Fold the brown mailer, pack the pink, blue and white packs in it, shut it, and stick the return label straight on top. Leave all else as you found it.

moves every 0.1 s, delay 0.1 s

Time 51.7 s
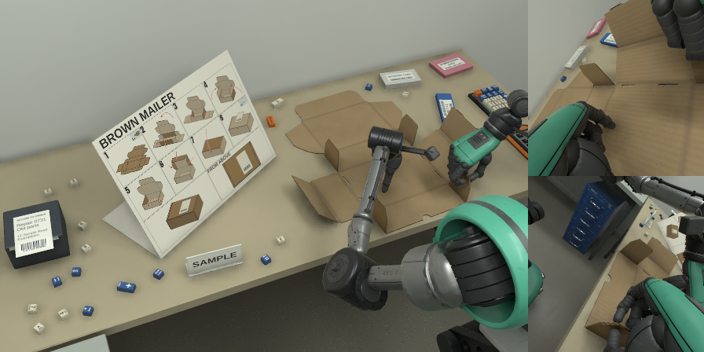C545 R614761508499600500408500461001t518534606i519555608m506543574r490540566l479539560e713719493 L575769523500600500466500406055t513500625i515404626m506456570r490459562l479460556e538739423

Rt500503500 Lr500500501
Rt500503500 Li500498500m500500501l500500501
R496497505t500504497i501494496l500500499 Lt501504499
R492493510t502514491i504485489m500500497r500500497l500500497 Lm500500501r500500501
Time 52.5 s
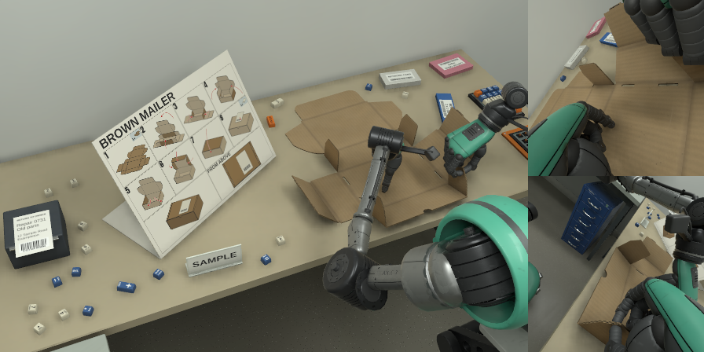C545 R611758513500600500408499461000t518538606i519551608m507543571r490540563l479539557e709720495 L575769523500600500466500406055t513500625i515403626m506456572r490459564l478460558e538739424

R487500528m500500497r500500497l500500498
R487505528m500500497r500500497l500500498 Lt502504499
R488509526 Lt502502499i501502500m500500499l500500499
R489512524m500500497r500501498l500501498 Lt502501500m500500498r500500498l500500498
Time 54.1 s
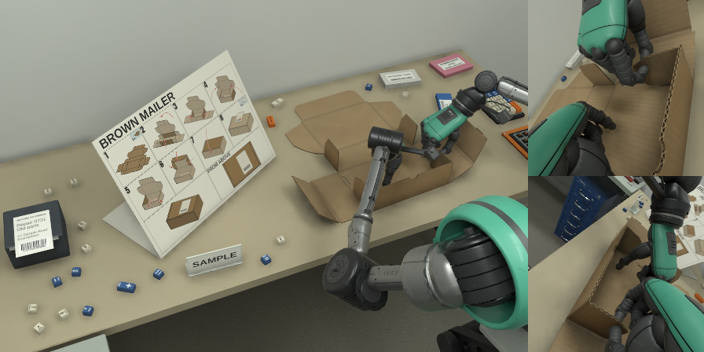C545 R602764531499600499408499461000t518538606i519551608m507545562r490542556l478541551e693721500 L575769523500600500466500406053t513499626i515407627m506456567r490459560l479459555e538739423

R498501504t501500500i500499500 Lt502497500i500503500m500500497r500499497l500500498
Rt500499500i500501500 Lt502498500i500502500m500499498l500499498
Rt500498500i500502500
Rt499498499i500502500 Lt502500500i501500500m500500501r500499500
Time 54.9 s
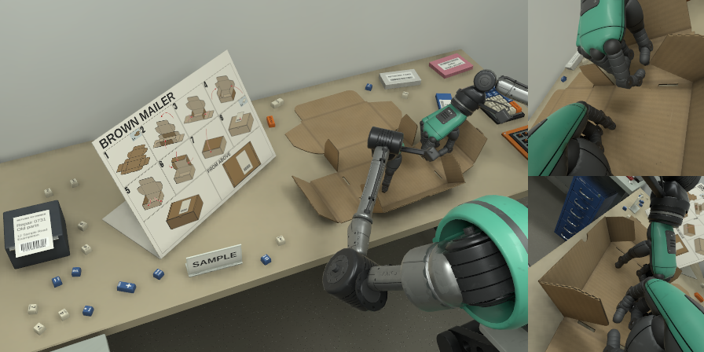C545 R602763532500600500408500461006t518530606i519559609m507544565r490541558l478541553e692721501 L575769523500600500466501406054t513500625i515406627m506456566r490458559l478460554e538739423

Rt499497500m500500506r500500503l501499504 Li500497499l501501502
Rm500499505r500500502l500499504 Lm500500502r500500502l500500502
Rm499499504r500500502l500500503 Lt501504500m500500502r500500502l500500502
Rr500500502 Li500498500
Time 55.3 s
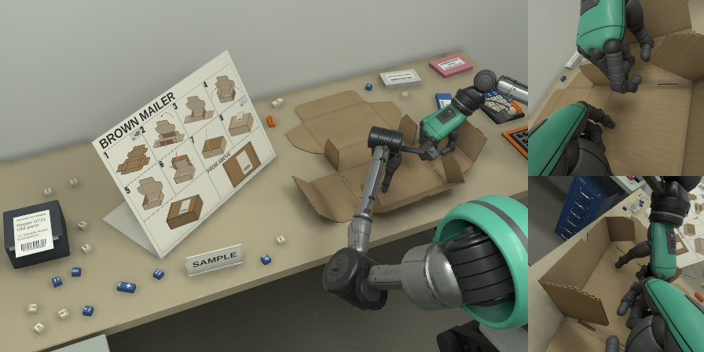C545 R602764532500600500408500461016t517525606i517568608m506543573r490541563l478539558e692721501 L575769523500600500466500406055t513501625i515404626m506456571r490459563l479460557e538739423

R499500501m500500501r500500502
R500489500r500500502 Lt501502499i500501500m500500501
R501470499 Lt502497500i501506501m500500499
R498463506503500501500 Lt502490501i501512502m500500497r499500498l500500498
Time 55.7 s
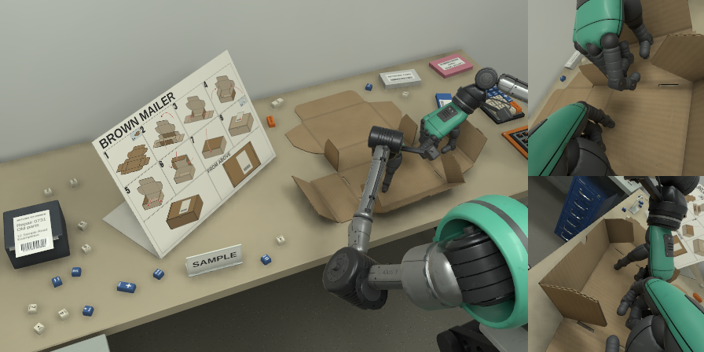C545 R603758532500600500408500461016t517525606i517569608m506543574r490541566l479539559e693720501 L575769523500600500466500406056t513501625i515403626m506457572r490459563l479460557e538739424

R491474521508500503500 Li501513502r499500497
R485488534512500505500 Lt501494501i500508502m500500497l501500498
R481496542514500507500 Lt502497500i500504500m500500497r500499497l501499498
R480499546516500507500 Lt502500500i500501500m500500497l500499498
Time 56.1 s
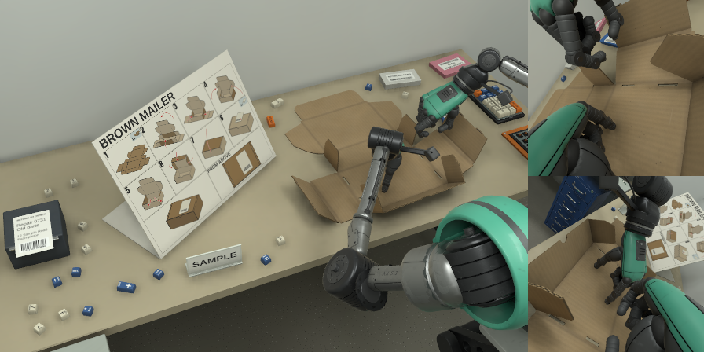C545 R597750544493599515408499461016t517525606i517569608m506543574r490541566l479539559e689717504 L575769523500600500466500406053t513500626i515406627m506457567r490459560l479460555e538739423

R479500547516500507500 Lt502498500i500503500m500499498r500499498l500499498
R481504543515501507500 Lt502499500i500501500
R484510536513501506500 Lt502501500i500499500m500500501
R489520525510500504500 Li500498500m500500502r500500501l500501501
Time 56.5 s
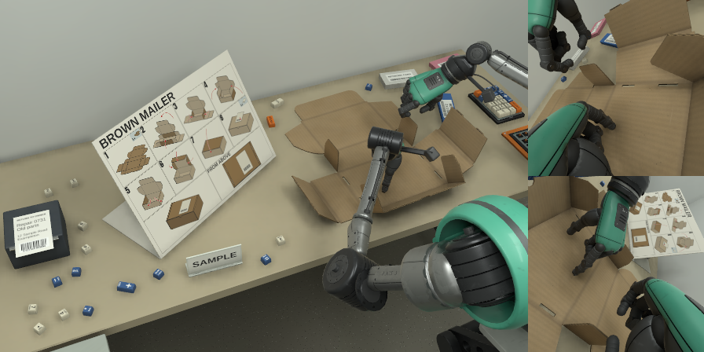C545 R590750560485593532408498461016t517525606i517569608m506543574r490541566l479539559e683716505 L575769523500600501466501406054t513500625i515406626m506456565r490458558l478459553e538739423

R494531513e495507497 Lt501502500m500500503r500501502l500501502
R497531505 Lt501503500i500497499m500500503r500501503l501501503
R499518502 Lm500500503r500500503
Li500497499l501500502
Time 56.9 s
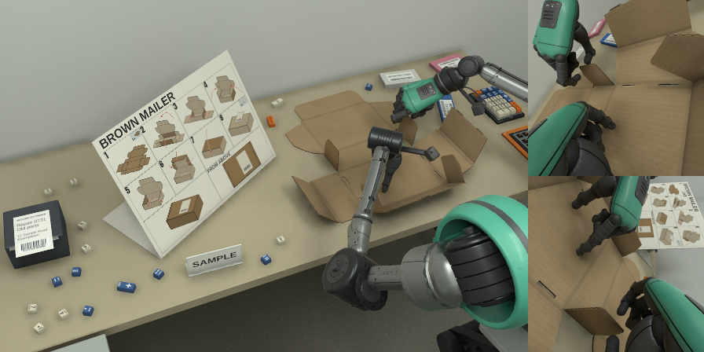C545 R588760564482591538408498461016t517525606i517569608m506543574r490541566l479539559e679719504 L575769523500600500466501406055t513501625i515406626m506456569r490459561l479460556e538739423

Lm500500502r500500502
Rt501505500i501495500 Lt502504500i500497500l500500501
hold
Ri500495500 Lt502504499m500500501
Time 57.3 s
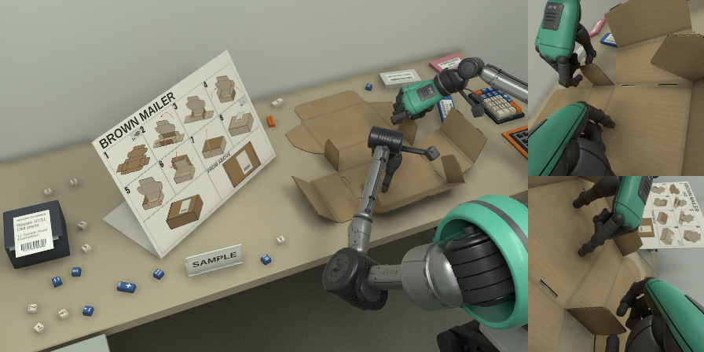C545 R588761564482591538408498461010t518529606i518565608m506543574r490541566l479539559e680719504 L575769523500600500466500406056t513501626i515403626m506456571r490459563l479460557e538738424

Rt500502500i500495500 Lt502499500i501504501
Ri501495500 Lt502490501i501513502m500500499r500500499l500500499
Rt500502500i501495500 Lt502479501i501523502m500500497r500500497l500500498
Rt500503500i501495500 Lt502478500i501524501
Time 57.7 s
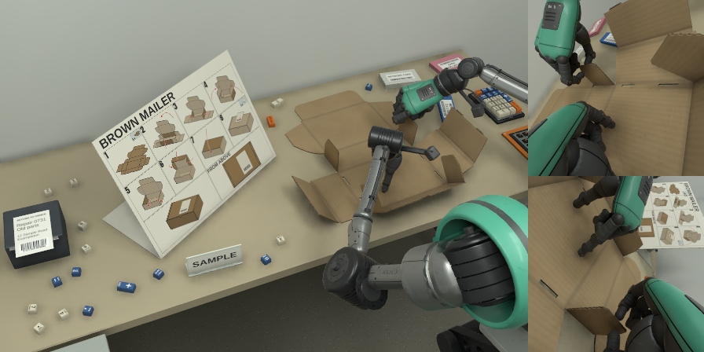C545 R588761564482591538408498461005t518531606i519559608m506543574r490541566l479539559e680719504 L575769523500600500466500406054t514500626i515406627m506456570r490459562l478460556e538738423

Rt500504500i500495500 Lt502482501i501519501m500500497r500500497l501499498
Rt500504500i500495500 Lt502487501i501511501m500500497r500500497l501499498
Rt500503500i500495500 Lt502493501i501503501m500500497l501499498
Rt500503500 Lt501496501i500499500m500500497r500499497l500500498
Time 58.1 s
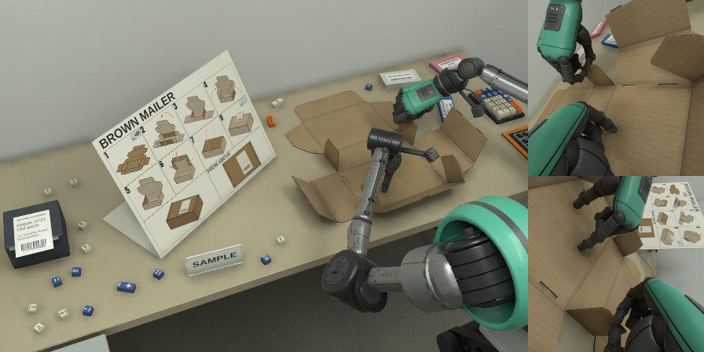C545 R588761564482591538408498461000t518536606i519553608m506543574r490541566l479539559e679719504 L575768523501600502466502406049t514499626i515413628m506456567r490459559l479459554e538739422

Rt500503500 Lt501499500i500496499m500500497l500500498
R499500499t500503498i501495497 Lt501500500i500494499m500499499r500499499
R501496493t501512492i503486490m500500497r500500498l500501498 Lt501501500m500500501r500499501l500500501
R503493486t503521485i505480483r500500497l501500497 Lt501502500i500492499m500500502r500500502
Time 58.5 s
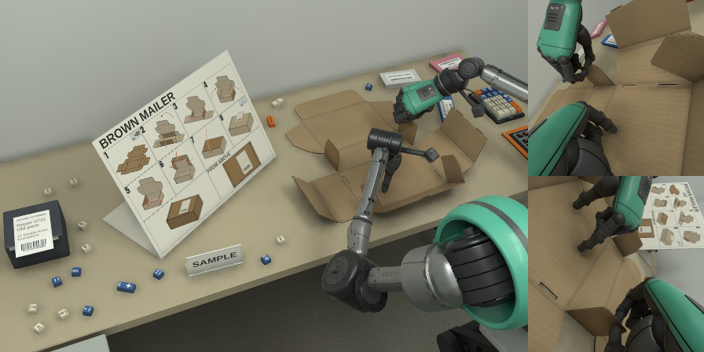C545 R588760563482591538408498461000t518537606i519551608m506543574r490541566l479539559e680719504 L575768523501600502466502406050t514499625i515413628m506455564r490458557l479459552e538739422

R506492482t504523483i506479480m500500497r500500497l501501497 Lt501503500i500493499m500501503r500501503l500500502
R509493478t504524482i506477479m500500497r500500497l501501498 Li500494499m500500503r500501503l501501502
R510494476m500500497r500500497l500500498 Lt501499500i501499500m500500503l501501502
R510499475m500500497r500500497l500500498 Lt501494500i501503500m500500501
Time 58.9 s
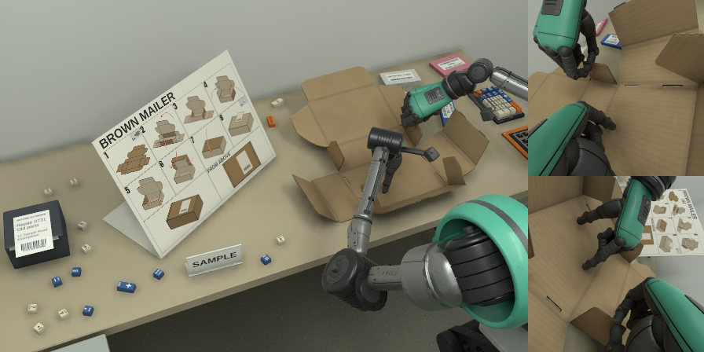C545 R592757556482590539408498461000t517538606i519551609m507543569r490541562l479540555e687720502 L575769523501600501466501406057t514503625i515406627m506456568r490459560l479460554e538739423

R509504475m500500497r500500497l500500498 Lt501488501i500510501m500500499r499499499l500499499
R509510476 Lt501486501i500511501m500500497r500499497l500499498
R508514478m500500497r500501497l500501498 Lt501490501i500507501
R508518481 Lt501494501i500504501m500500497r500499497l500499498
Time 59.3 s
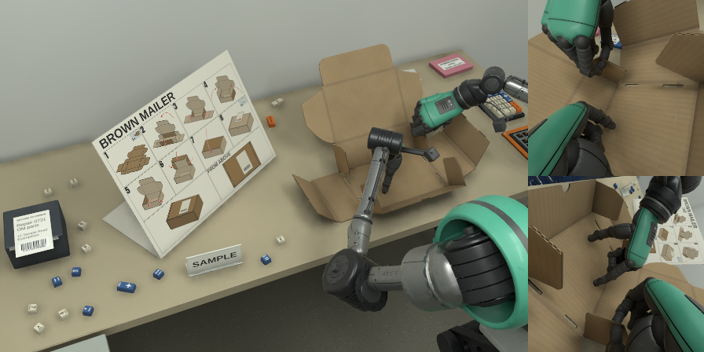C545 R596757545481590539408498461000t517538606i519552609m507544566r490541558l479540553e698722498 L575769523501600501466501406057t514502625i515406626m506456566r490458559l479459553e538739423

R506521484 Lt501496501i500502500m500499498
R504519490t504523483i506476477m500501498r499501499l500501499 Lt501498501i500501500m500499500r499500500
R502514497 Lt501499501i500499500m500500502r500501502l501501502
Lt501500500m500501503r500501503
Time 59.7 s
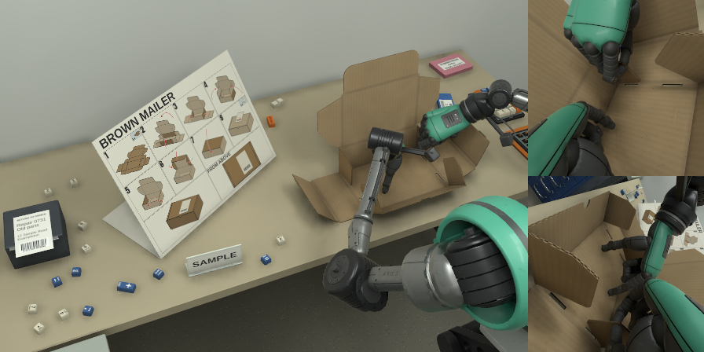C545 R599761539481590539408498461000t517538606i519552609m507544563r490542556l478542551e702723496 L575769523500600501466501406057t514502625i515405626m506455565r490458558l478459553e538739423

Lt501501500i500498500m500501503r500501503l500501503
Lt501498500i500501500m500500503l500501502
R499509502 Lt501494501i500505501m501500500r500499500l501500500
R500512500 Lt501490501i501510501m500500497r500499498l500499498
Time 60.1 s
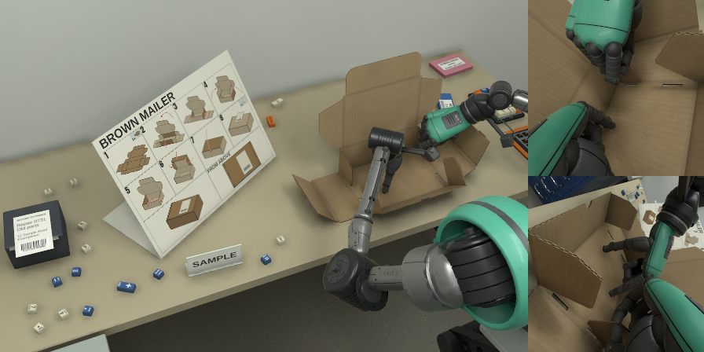C545 R599761539481590539408498461000t518538606i519552609m507545563r490542556l478542551e702723496 L575769523500600500466501406057t514502625i514405627m506456569r490459561l479460555e538739423

R501513499 L496508497t501492501i501508501m500500498l500500499
L495487496501501499500t501499500i501500500m500500502r500501502l500500501
L494465495501504499500t501510498i500492498m500500506r500502504l500500503
L493447494501507499500t501515498i500486497m500500506r500501503l500501505
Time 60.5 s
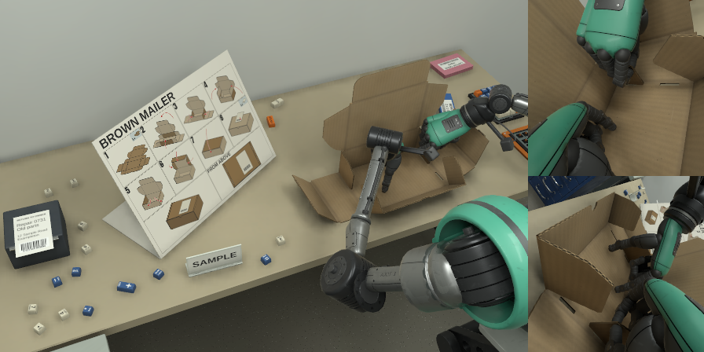C545 R599764539482590538408498461000t518538606i519551609m507545563r490542556l478542551e703724495 L573763521501600500464501407057t515502625i515404626m507456570r490459562l478460555e536737423

L491450487501510500500m500500505r500500502
L486459480501513500500t500504499r500500502
L482470474500516500500r500500502l501500501
Rt504523484r500501499 L479479469499518500500r500500502
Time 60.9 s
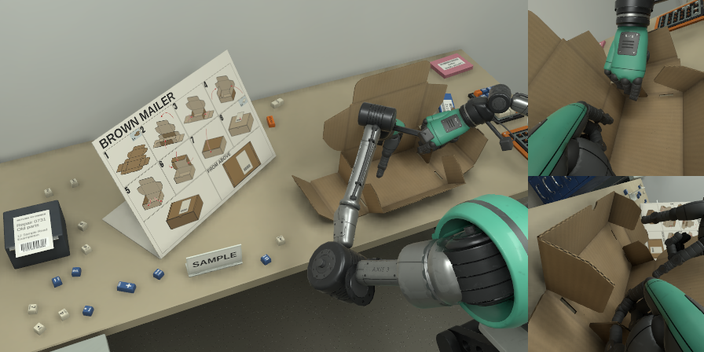C545 R599764539482590538408498461000t518538606i519551609m507545563r490542556l478542551e703724495 L568745514501600502449502414071t515512623i515396624m507456574r490460565l478461559e529732421

L477484466499519500500
L476486465499519500500
L481490472500515500500
L490495486500508499500
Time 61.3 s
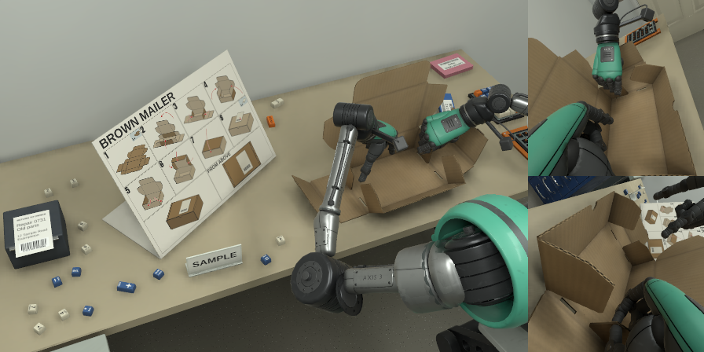C545 R599764539482590539408498461000t518538606i519551609m507545563r490543556l478542551e703724495 L559739500500600502429502429071t515512623i515396624m507456574r490460566l479461560e522729412

hold
L500500500
hold
hold
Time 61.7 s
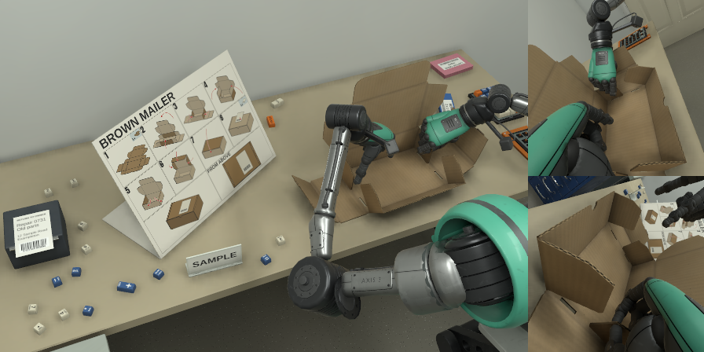C545 R599764539482590538408498461000t518538606i519551609m507545563r490543556l478542551e703724495 L559739499501600502428502431071t515512623i515396624m507456574r490460566l479461560e522729412

Lt509495502i501495498m500500502
Lt540470500i503486494m499497521r500502509l500501503
Lt558440485i507470482m497462548r498488539l498498521
Lt545417464i510465474m497408535r493442552l491472542
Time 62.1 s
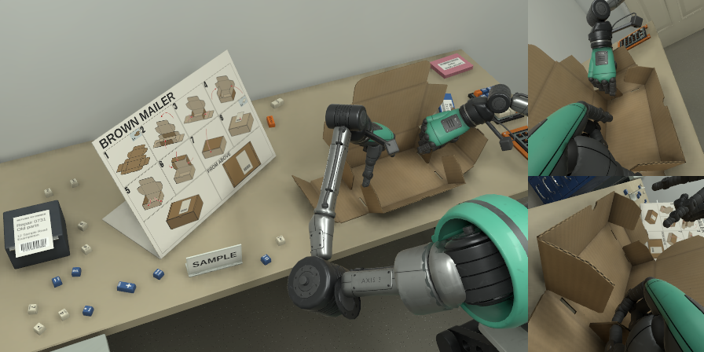C545 R599764539482590538408498461000t518538606i519551609m507545563r490543556l478542551e703724495 L559739499501600501428502431052t557483622i519382618m505450603r490461582l478463567e522729412

Rt504523485i506476476 Lt503416453i508478482m500402504r493399521l483427528
Lt483445467l483425503
Lt481474485i502495495
Lt491492495m500491492r500490491l498486490
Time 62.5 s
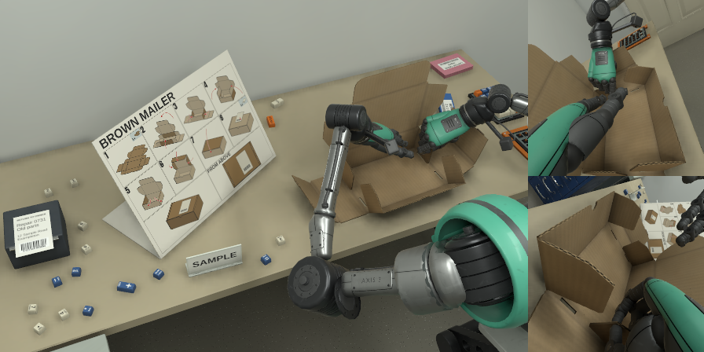C545 R599764539482590538408498461000t518538606i519551609m507545563r490543556l478542551e703724495 L559739499501600501428502431028t562400576i526362603m505353608r483362605l461384592e522729412

Lt493496498i500496496m500494494r500493493l499495495
L498510499503501496500i500500499l499496496
L495523496507503490500i500500499
L493533493510504487500i500500499l500498498
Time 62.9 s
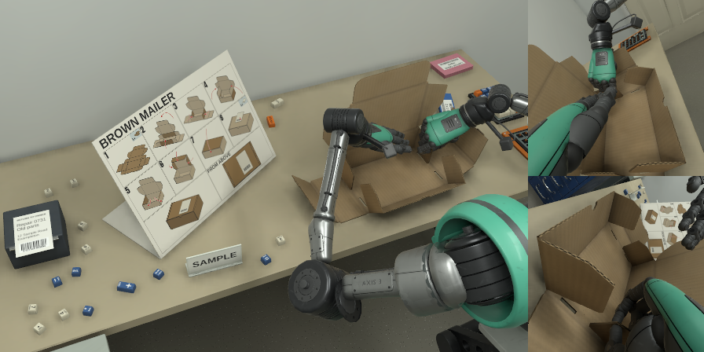C545 R599764539482590538408498461000t518538606i519551609m507545563r490543556l478542551e703724495 L558743499508600506427510433027t555396574i526361602m505347602r483355598l460378586e522731407

L493535493512504486500i500496495r500500499
L493535494512503486500
L494535494511503486500r499500500
R500503501 L496536496507502490500
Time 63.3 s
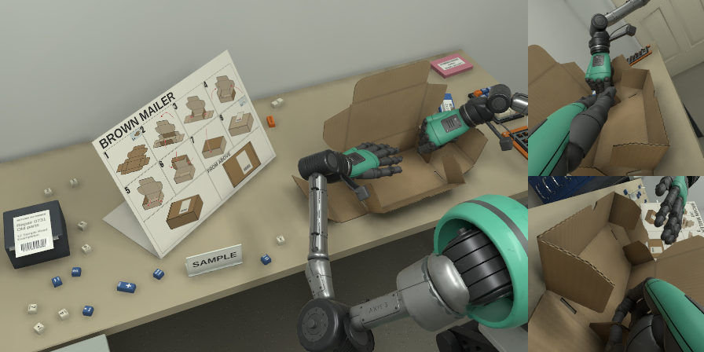C545 R599764539482590538408498461000t518538606i519551609m507545563r490543556l478542551e703724495 L557755497526595520428533439028t555396574i526360601m505347602r483355597l460378585e525737396

R499502502 L498537499503501495500
R499501503 L499527500
L500513500
hold
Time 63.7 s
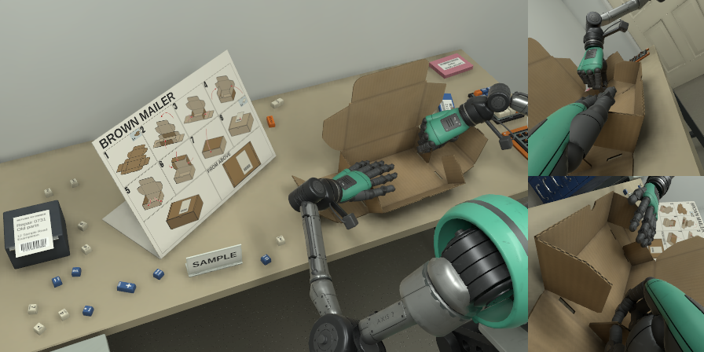C545 R599763539482591538408498461000t518538606i519551609m507545563r490543556l478542551e703724496 L556768496533591524429541442028t555396574i526360601m505347602r482355598l460377585e531742391

Lt501500500
hold
L500501500t499500500
L500502500t499500500
L500503501
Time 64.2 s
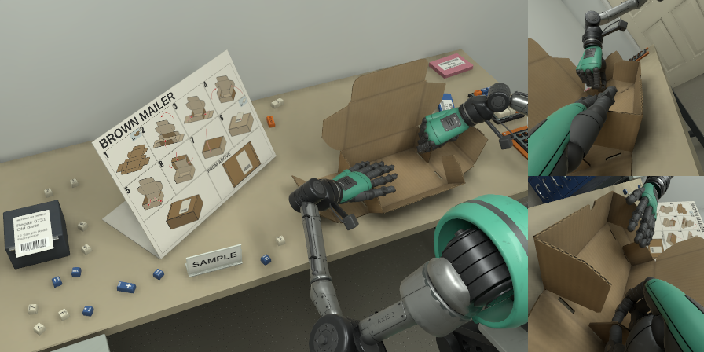C545 R599763539482591538408498461000t518538606i519551609m507545563r490543556l478542551e702724496 L556768496533592524429540442028t555396574i526360601m505347602r482355598l460377585e531742391

Lt499499500
Rt504523486i506476475 L500502501t501500501
Lt499500501
L498503504
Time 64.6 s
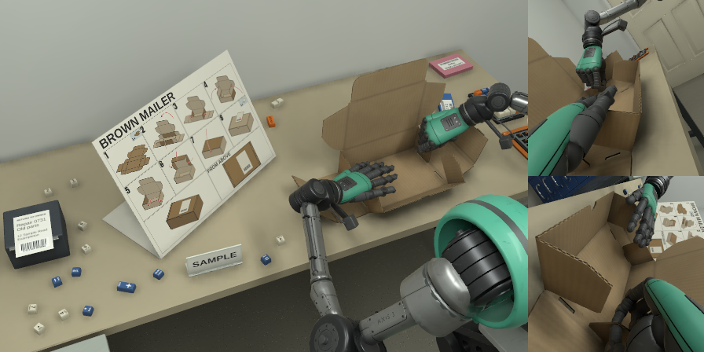C545 R599763539482591538408498461000t518538606i519551609m507545563r490543556l478542551e702724496 L556768496533591524429540442028t557396574i526360601m505347602r482355598l460377585e531743391

L497502509t498500501
L496503512
L495504513
L495505514
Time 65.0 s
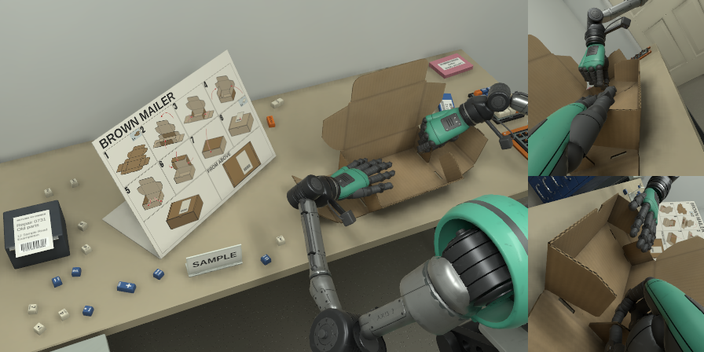C545 R599763539482591538408498461000t518538606i519551609m507545563r490543556l478542551e702724496 L555768500533591524429541442028t555396574i526360601m505347602r482355598l460377585e531742396

L496505514
L496506513t499501502
L496506513
L496506512
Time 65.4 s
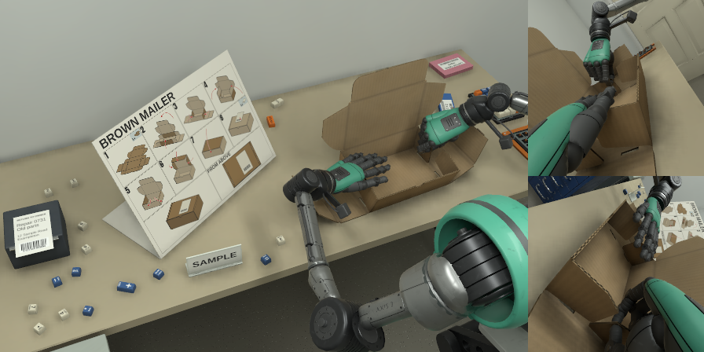C545 R599763539482591538408498461000t518538606i519551609m507545563r490543556l478542551e702724496 L553769505533591523429540442028t554396574i526360601m505347602r482355598l460377585e532742401

L496507512t499500502
L497506509
Lt500501501
Lt501501501
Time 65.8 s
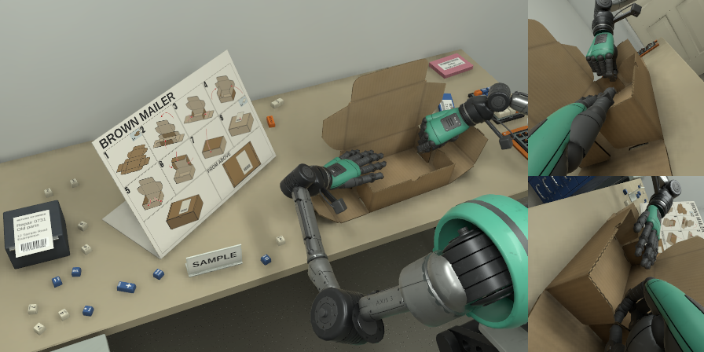C545 R599763539482591538408498461000t518538606i519551609m507545563r490543556l478542551e702724496 L552770509533592523429540442028t553396575i526360601m505347602r482355598l460377585e532742405

Lt502501501
hold
L501502500500501500500t501501500
L506503502497507498500t502501500
L511504503495513496500t501501500
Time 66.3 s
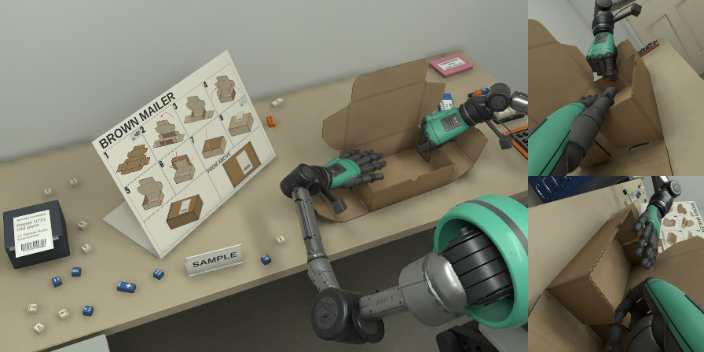C545 R599763539482591538408498461000t518538606i519551609m507545563r490543556l478542551e702724496 L552770509533591523429540442028t555396575i526360601m505347602r482355598l460377585e532742405

Rt505522487i507476474 L511505502493512495500
L508506500493508495500t500500501
L505508499493503496500t502501501
L504509498494501497500t500500501
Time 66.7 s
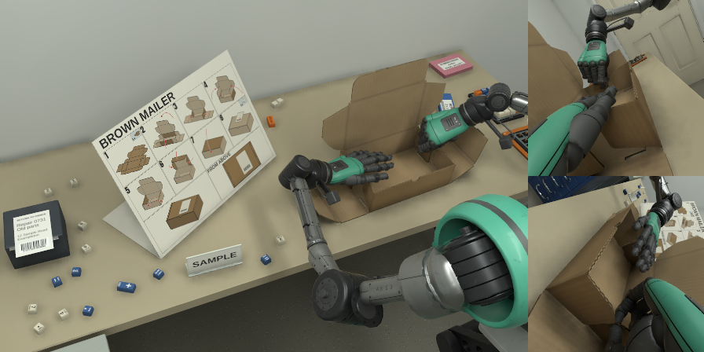C545 R599763539482591538408498461000t518538606i519551609m507545563r490543556l478542551e702724496 L557771509543590509424541450028t557396574i526359601m505347602r482355598l460377585e533739415

L502508498t499500501l500500501
L501507498498500500500t498500501
L500507499498500500500t500501501l500501501
Lt499501501i500501500l500502502
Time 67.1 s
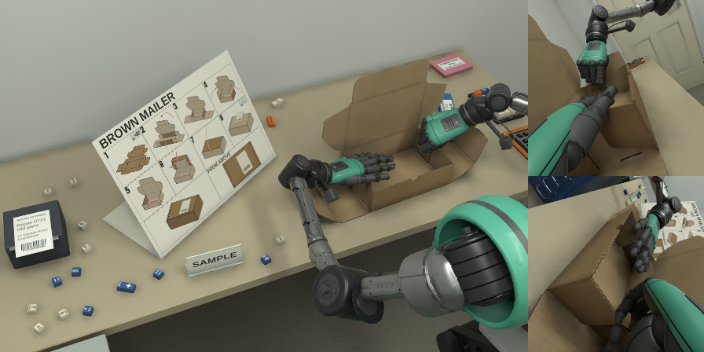C545 R599764539482591538408498461000t518538606i519551609m507545563r490543556l478542551e702724496 L557771508544590506424540448028t556396574i526359601m505347602r482355598l460377585e533739416

Li501497496
Lt499500502l500499499
Rt503517491i505480482 Lt502502502l500499498
Rt501506498i502492495 Lt500501502
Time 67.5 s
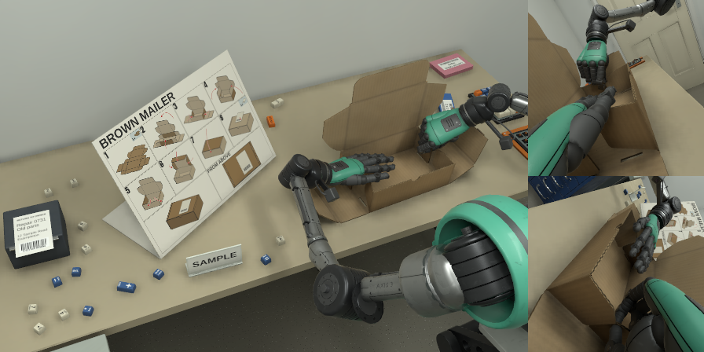C545 R599763539482591538408498461000t518538606i519551609m507545563r490543556l478542551e702724496 L557771508544590505424540448028t555396574i527360601m505347602r482355598l460377586e533739416

R499501502t500499500i500501500 Lt499501502i500497496
Lt499500502i500501500
Rt500498500i500502501 Lt498500501i500497496
Rt500497500i500503500 Lt499501501
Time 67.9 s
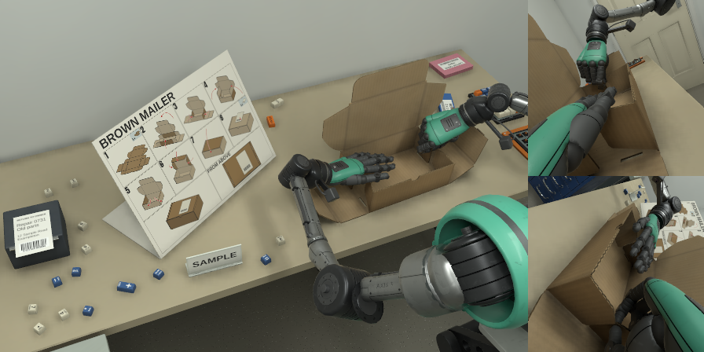C545 R599764539482591538408498461000t518536606i519552609m507545563r490543556l478542551e702724496 L557771508544590505424540448027t555396575i526361602m505347602r482355598l460377584e533739416

Rt500494500i499507500m500500502r500499501l500499501 Lt500501501
Rt499489500i498514499m500499506r500499502 L501507499l499500501
Rt499492500r500500505l501498505 Lt502501501
Rt500497500i499506499m500500506r500499504l501499503 Li500501500
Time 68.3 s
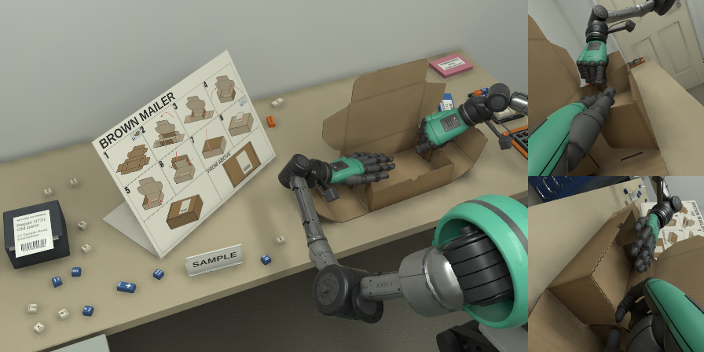C545 R599764539482591538408498461007t517530606i518561609m507544565r490542557l478541552e702724496 L557771508544590505424540448028t554396574i526359600m505347602r482355598l460377584e533739416

Rt500501500m499500506r500499507l501498504 Li500497496l500500499
Rl500499504 Lt499500501
R500496500r500499504 Ll500500499
R504479496m500500501r500500502 Lt496499501l500501501
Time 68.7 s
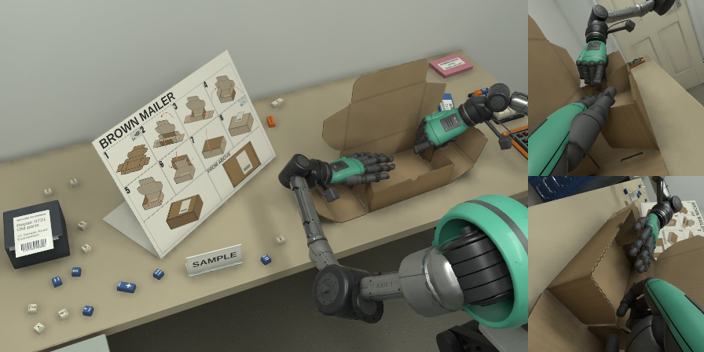C545 R599764539482591538408498461013t517527606i517567608m506543573r490541565l478539558e702724496 L557771508544590505424540448028t555396574i526359601m505347602r482355598l460376584e533739416

R508462494499501500500r500500501l501500501 Li500501500l500501501
R512462496494503499500 Li501497496l501502503
R514473500489505498500 Ll500501502
R516482503485506498500 Ll500501502
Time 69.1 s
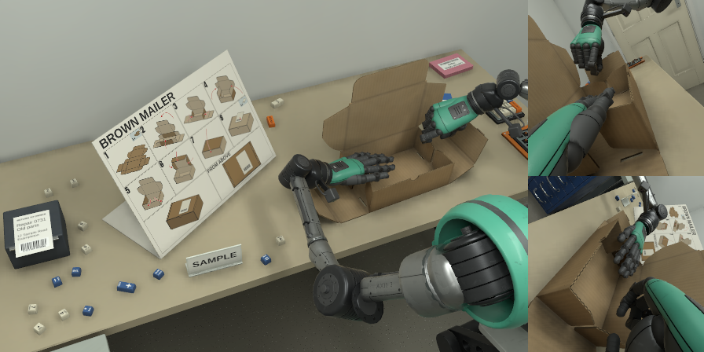C545 R602750537484593534407497464013t517527606i517567608m506543574r490540566l479539559e706719497 L557772508544590506424540449027t552395575i526360602m505347602r482355598l460378585e534739416

R517485504484507498500 Li500497496l500500501
R517485505483508498500e504489504
R518485505483508498500 Lt500501500i500501500l500499499
R518486505484508499500 Li500497496
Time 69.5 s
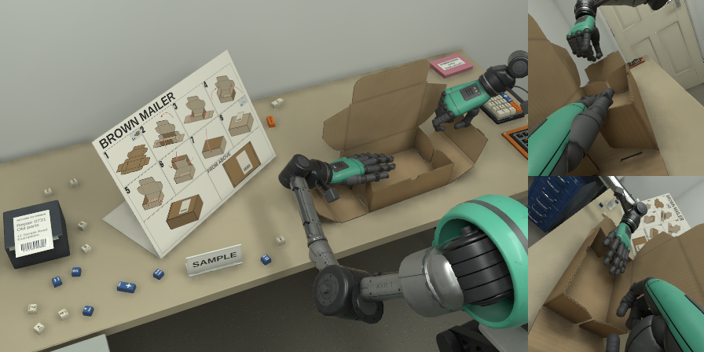C545 R609745538488598517404493473013t517527606i517567608m506543574r490540566l479539559e707716498 L557772508544590506424540449027t552395575i526359600m505347602r482355598l460377586e534739416

R519487506486509500500 Lt499500501
R525490508491512502500
R530494508496515504500 Lt498500501
R534496508499516505500 Lt498500501
